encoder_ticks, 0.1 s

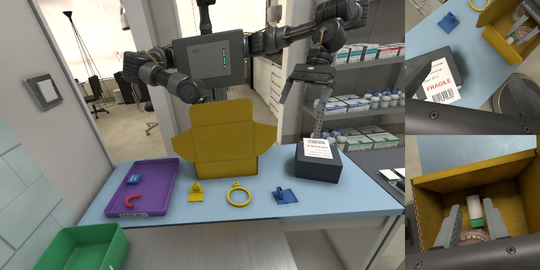R joints 95 4 -114 79 -38 15 -98, 562 77 58, -1 50 -87, 100 1 0, 31. L joints 107 55 -96 105 -61 12 -88, 578 275 225, 31 -44 -84, -82 -58 0, 110. Torso joints 796. Base. Camera 1136 12 464, -87 -10 -49, -3 99 -14
3123,2096,752,2952,1619,2216,930,31,3261,2669,957,3246,1350,2188,1046,110,796,0,0,2048

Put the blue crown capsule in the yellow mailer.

3171,2126,787,3006,1585,2205,997,31,3261,2668,957,3245,1349,2187,1047,110,796,0,0,2048
